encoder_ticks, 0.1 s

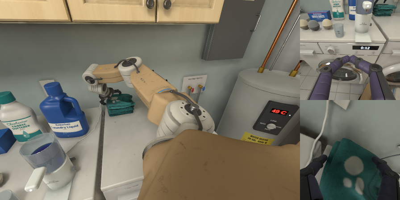R joints 105 52 -120 59 -70 -28 -137, 478 -693 83, 19 -68 -71, -65 -63 43, 106, tips 0 -62 145, 0 61 147. L joints 7 26 -28 138 -46 -43 142, 338 31 61, 54 -73 -41, -81 -59 0, 0, tips 0 7 145, 0 -7 146. Torso joints 458. Base. Head -75 32. Camera 48 -88 500, 23 -82 -52, -96 -27 0
3242,2645,688,2722,1251,1730,486,106,0,-62,145,0,61,147,2128,2346,1731,3617,1521,1556,3660,0,0,7,145,0,-7,146,458,0,0,2048,1200,2406

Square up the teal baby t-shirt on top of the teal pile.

3244,2649,687,2726,1250,1728,485,106,0,-61,146,0,61,147,2128,2346,1731,3616,1521,1556,3660,0,0,4,144,0,-3,144,458,0,0,2048,1200,2406
